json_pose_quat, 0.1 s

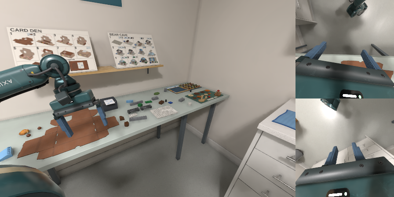R 357 -289 156, -1 0 -100, 77 63 0, 45. L 303 370 231, 6 -23 -97, -64 74 -21, 110. Base. Head 27 25. Camera 112 41 487, 81 41 -42, 45 -89 0
{"right": {"position": [0.357, -0.289, 0.156], "rotation": [0.004, -0.429, -0.903, 0.001], "gripper": 0.045}, "left": {"position": [0.303, 0.370, 0.231], "rotation": [0.013, 0.339, -0.933, 0.119], "gripper": 0.110}, "base": [0.000, 0.000, 0.000], "head": [0.464, 0.431]}

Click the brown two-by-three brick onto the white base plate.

{"right": {"position": [0.356, -0.289, 0.156]}, "left": {"position": [0.312, 0.359, 0.208], "rotation": [0.030, 0.369, -0.920, 0.128]}}
